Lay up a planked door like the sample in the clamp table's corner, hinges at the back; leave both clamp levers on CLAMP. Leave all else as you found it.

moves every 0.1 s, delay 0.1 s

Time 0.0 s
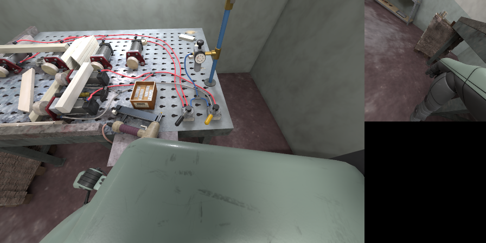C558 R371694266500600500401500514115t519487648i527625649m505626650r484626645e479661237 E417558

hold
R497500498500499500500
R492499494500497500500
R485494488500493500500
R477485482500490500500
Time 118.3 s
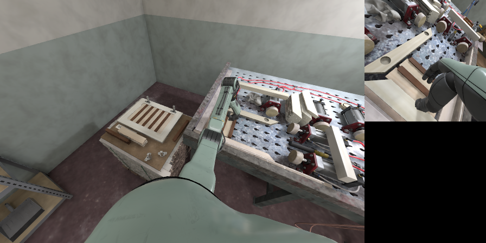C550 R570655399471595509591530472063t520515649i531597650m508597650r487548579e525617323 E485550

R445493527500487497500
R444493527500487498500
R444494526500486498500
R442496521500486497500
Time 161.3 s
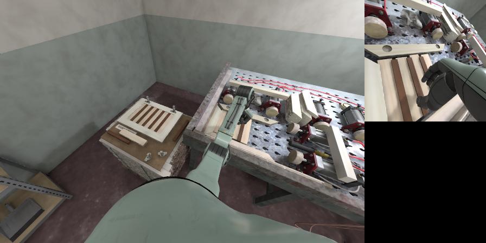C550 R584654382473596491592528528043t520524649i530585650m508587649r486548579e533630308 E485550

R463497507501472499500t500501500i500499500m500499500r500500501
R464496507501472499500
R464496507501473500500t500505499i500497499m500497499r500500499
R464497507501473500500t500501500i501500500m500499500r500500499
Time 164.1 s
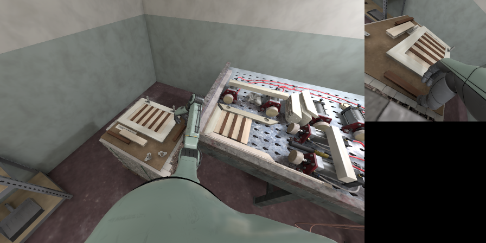C550 R499677397512599493415514551039t520527649i531585650m508585650r486548580e506638309 E485550

hold
R501505500
R501511500
R500520501
R500525501
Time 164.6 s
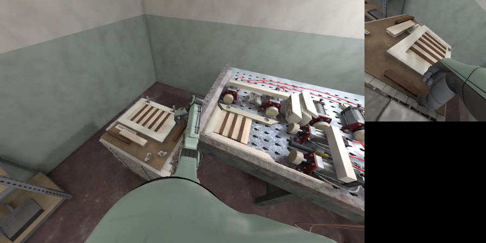C550 R499682398512599493415514551039t520527649i531585650m508585650r486548580e506639308 E485550

R500524500
R501521500t500504500i500498500m500498500
R501516500t500507500i500495500m500494500
R500512500
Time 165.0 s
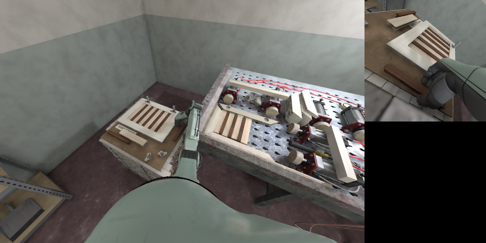C550 R499692398512599492415514551033t520531649i531582650m508583650r486548580e506640307 E485550

Rt500502499i500499500m500499499
R499502500t500506499i500498500m500497499r500500499
R500500500t500502500m500497500r501500500
Rt500503500i500495500m500496500r501500500
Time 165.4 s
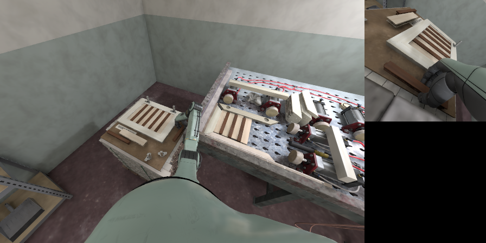C550 R499694398512599493415514551023t520536649i531579650m508578650r487548579e506640307 E485550

Rt500497500i500495500m500496500
Ri500495500m500499500r499500500
Rt500504499i500499499
Rt500512498i499497499m500497499r499500498
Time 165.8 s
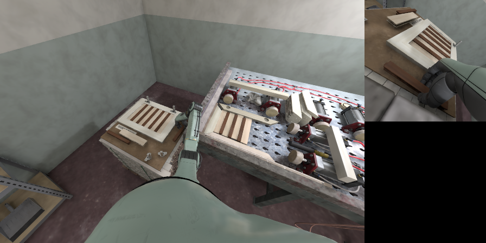C550 R499693398512599493415514551022t520534649i531575650m508576650r486548580e506640307 E485550

Rt501518496i499494498m499493497r500500496
Rt502517495i499491497m499492496
Ri499490497m499490496r500500496
Rm500491497r500500497
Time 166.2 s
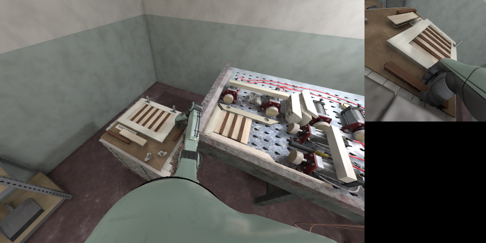C550 R499694398512599493415514551018t520538648i531575650m508576649r486548575e506640307 E485550

Rr500500497
Rt501517495r500501497
hold
R500498500r500501497
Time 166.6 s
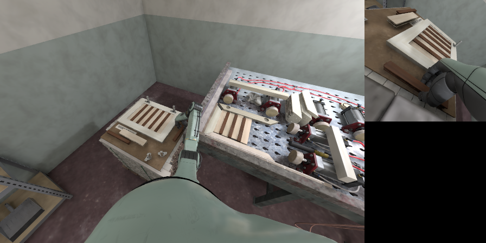C550 R499694398512599493415514551018t520538648i531575650m508575649r486549571e506640307 E485550

R500492500
R500484500r500501497
R500476500
R500469500
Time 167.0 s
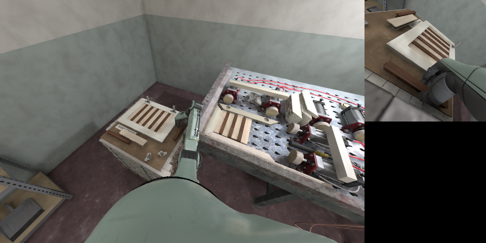C550 R499687398512599493415514551018t520538648i531575650m508575649r486550568e506640307 E485550

R500466500t502517495r500502499
R500467500
R500467500
R500467500
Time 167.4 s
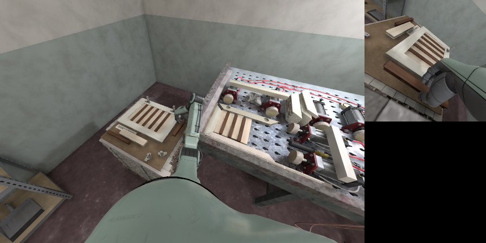C550 R499672398512599493415514551018t520538648i531575650m508575649r486552567e506637310 E485550

R500467500
R500467500
R505467499500504500500
R513469497500509500500
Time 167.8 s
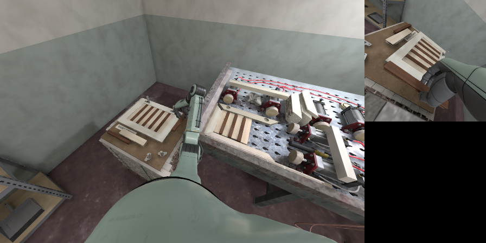C550 R500657397512599493416514553018t520538648i531575650m508575649r486552567e507634314 E485550

R525477494499517501500
R535487492499524501500
R539495491500527500500
R539499490500527499500
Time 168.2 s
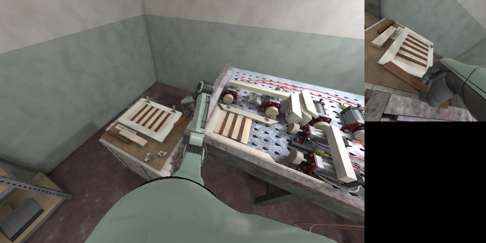C550 R514651394508599490438513577018t520538648i531575650m508575649r486552567e513636310 E485550

R539500490500527500500
R539500490500527500500
R540500490499527499500
R540500490499527499500
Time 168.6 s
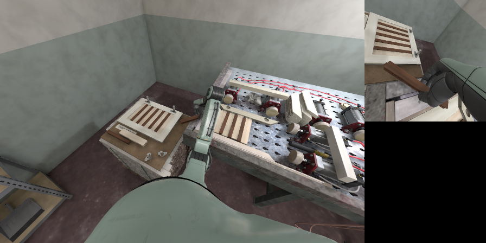C550 R531651389503599487475514596018t520538648i531575650m508575649r486552567e517640304 E485550

R539500490500527499500
R539500490500527499500
R539500490500527500500
R539500490500527500500
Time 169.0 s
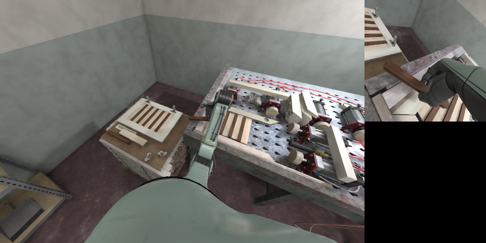C550 R549651385497599487517514598018t520538648i531575650m508575649r486552567e521642300 E485550

R540500490499527499500
R539499490499527499500
R539500490500527499500
R539501490500527499500
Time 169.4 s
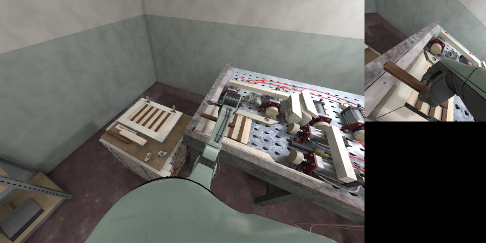C550 R566651380491599489556514582018t520538648i531575650m508575649r486552567e525641298 E485550

R539503490500527499500
R539504490500527499500
R539505489499527499500
R539505490499527499500
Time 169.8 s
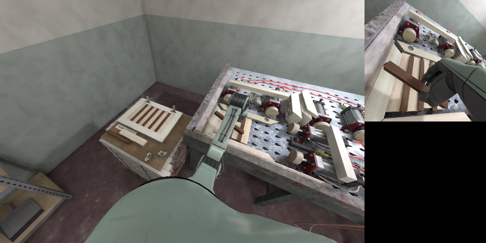C550 R584653375488599493585514552018t520538648i531575650m508575649r486552567e530639299 E485550

R539505490500528499500
R538506490500528500500
R539505489499527500500
R538505489499527499500
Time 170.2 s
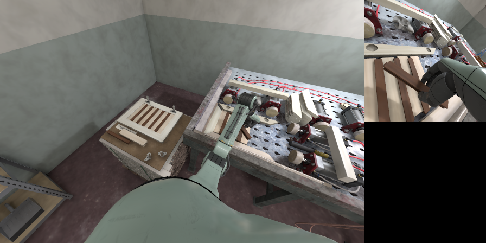C550 R601655370485599499598515511018t520538648i531575650m508575649r486552567e536634301 E485550

R538506490500527499500
R538506490500527499500
R537506490499526499500
R533508491500523499500
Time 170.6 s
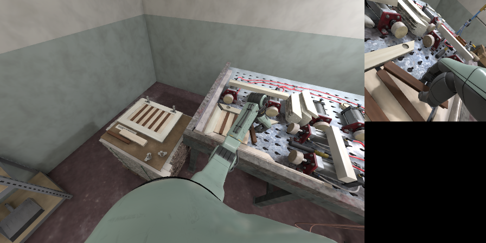C550 R618658366486599504594514470018t520538648i531575650m508575649r486552567e545625305 E485550

R524510494500517499500
R514509496500510500500
R505505499500505500500
R501501500
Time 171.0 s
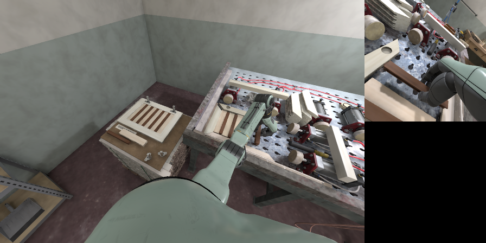C550 R625662364487599507587515453018t520538648i531575650m508575649r486552567e549619306 E485550

hold
R500500500500499499500
hold
hold
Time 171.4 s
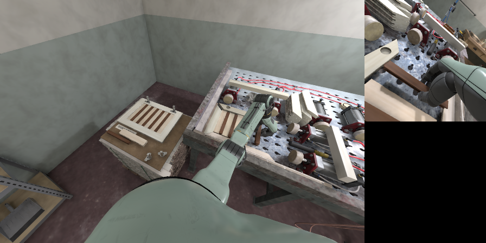C550 R626662364488599507588514454018t520538648i531575650m508575649r486552567e549619306 E485550

R499499500
hold
R500501500
R500506500
R499511499
R499515499
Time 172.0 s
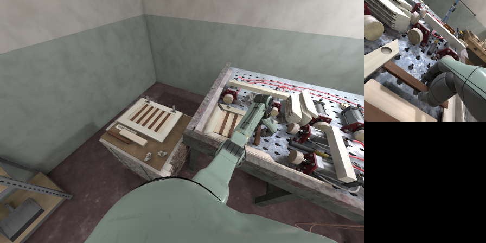C550 R626664364488599507588514454018t520538648i531575650m508575649r486552567e549620306 E485550

R499516500
R500513500
R500509500t502513496i499493498m499494497
R500504500501500501500t501504499i500498499m500498499
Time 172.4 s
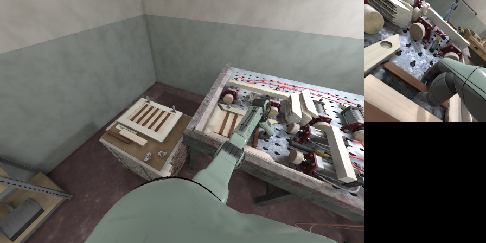C550 R625670364488599506588514454018t520538648i531575650m508575649r486552567e548621305 E485550

R500501499501500502500t500499500i500501500m500501500
R500499499501500503500
R500498501502500504500i500501500m500501500
R503497506505500509500t500499500i500501500m500501500
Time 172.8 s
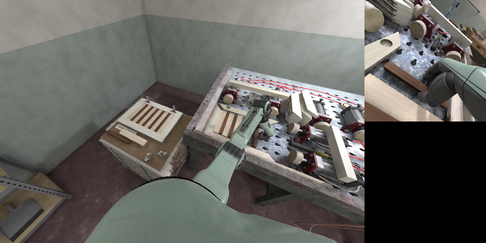C550 R625671364484598508587518454022t520535649i531576650m508577649r486552567e550620305 E485550

R505496511507500513500t500497500i500503500m500503500
R501496513505500510500t500493500i500507500m500507500r500498504
R493497513503500505500t500490500i500509500m500509500r500498506
R486498512t500489500i500511500m500510500r500499506
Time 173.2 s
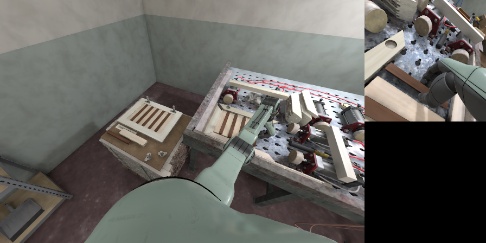C550 R625669369470594515583534456032t520531649i531582650m508582650r486551569e555611308 E485550

R484499509r500499507
R485499507r500499506
R488499506i499501500m500501500r500498505
R491500505
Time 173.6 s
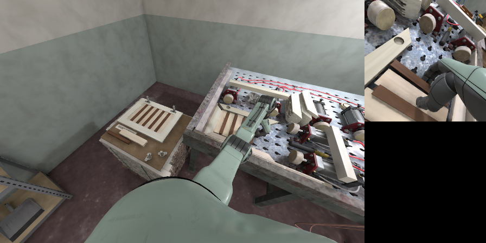C550 R619669373470594516583534456050t520522649i531591650m508590650r486549578e552614309 E485550

R494500503
hold
Ri500498500
hold
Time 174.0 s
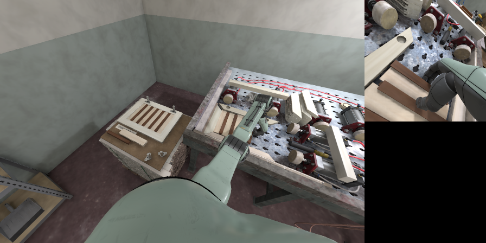C550 R617669374470594516583534456052t520521649i531592650m508592650r486548579e551614309 E485550

hold
R502495499m500498500
R503487498i500497500m500497500
R497474501500498500500
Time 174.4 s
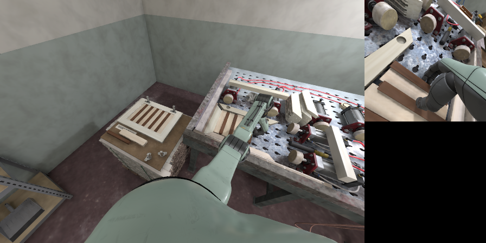C550 R618666373470594516583534456050t520521649i531590650m508590650r486548579e552613309 E485550

R485467507499495499500t500498500i500502500m500502500
R466475516499490498500t500495500i500507500m500507500
R450489523499485498500t500493500i500508500m500508500
R444496527499482498500
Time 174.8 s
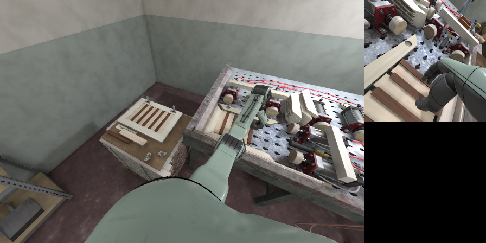C550 R604656380470595511590532469060t520517649i531596650m508596650r486548579e544617312 E485550

R444496528499482498500
R444496526499483498500
R444496526499483498500
R444495527500482498500
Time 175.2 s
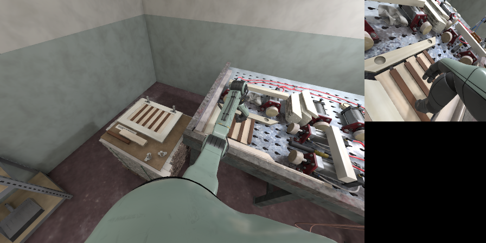C550 R580654392473596502596527494065t520514649i531598650m508598650r486548579e530622316 E485550

R444496526500482499500
R444496526500483499500
R444495526501483498500
R444495525501483498500
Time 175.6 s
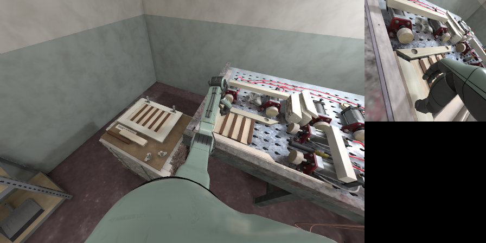C550 R555652403476597495595524520065t520514649i531598650m508598650r486548579e518623320 E485550

R443497522501484498500
R442498517501485498500
R440500511501486498500
R439501506502487498500
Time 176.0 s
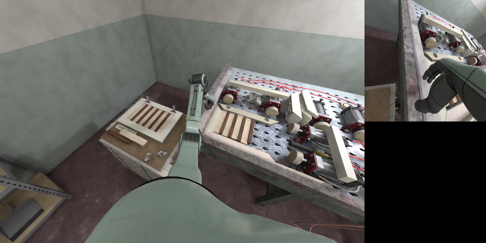C550 R529651411482598491588520542065t520514649i531598650m508598650r486548579e504625322 E485550

R438502502502487499500
R439504496501488499500
R440506490501489498500
R441507488502490498500
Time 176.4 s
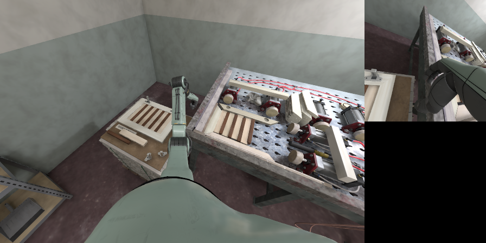C550 R505653410487599490581517557065t520514649i531598650m508598650r486548579e494629319 E485550

R440508488502490499500
R440508488501490499500
R441507488501490498500
R441507487502490498500
